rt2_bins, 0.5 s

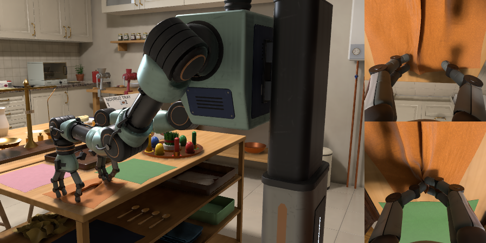R 619 -100 775, 0 3 -100, 100 1 0, 0, tips 0 -6 142, 12 6 144, -12 8 144. L 607 92 777, 2 -3 -100, -100 0 -2, 64, tips 0 42 145, 12 -38 147, -12 -40 147. Base. Camera -322 814 1226, 54 -82 -18, -84 -55 0

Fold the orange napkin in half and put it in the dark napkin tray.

0 128 128 128 128 128 128 255 128 128 128 128 128 128 128 128 128 128 128 128 128 128 128 158 128 124 128 128 134 128 128 132 128 128 128 128
